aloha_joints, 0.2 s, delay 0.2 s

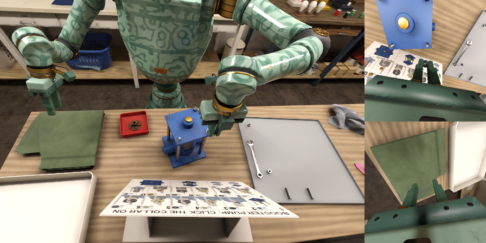R joints 22 35 -9 122 160 142 -134, 445 -315 172, 34 -2 -94, 91 25 33, 38. L joints 90 47 -84 100 125 -114 107, 479 239 236, -1 1 -100, -27 96 1, 12. Torso joints 388. Base. Camera 770 148 660, -59 -2 -81, -14 99 8
[1.574, 0.817, -1.474, 1.749, 2.181, -1.996, 1.860, 0.11, 0.389, 0.610, -0.153, 2.135, 2.788, 2.473, -2.340, 0.35, 0.388, 0.000, 0.000, 0.000]

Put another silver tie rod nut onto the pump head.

[1.675, 0.574, -1.597, 1.629, 2.197, -1.894, 2.445, 0.00, 0.389, 0.610, -0.153, 2.136, 2.788, 2.474, -2.340, 0.35, 0.388, 0.000, 0.000, 0.000]
